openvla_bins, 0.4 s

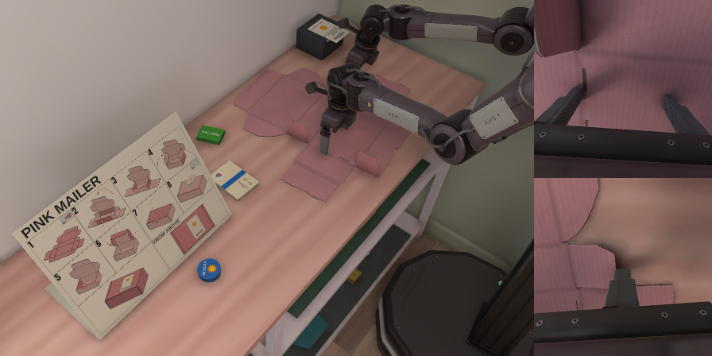R 266 -317 1617, -14 55 82, 56 -64 53, 0. L 191 -114 1474, -1 64 77, 56 -63 53, 109. Base. Camera 1076, 0 -64 -77

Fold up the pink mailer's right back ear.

130 127 134 128 128 128 3 128 128 128 128 128 128 255 128 128 128
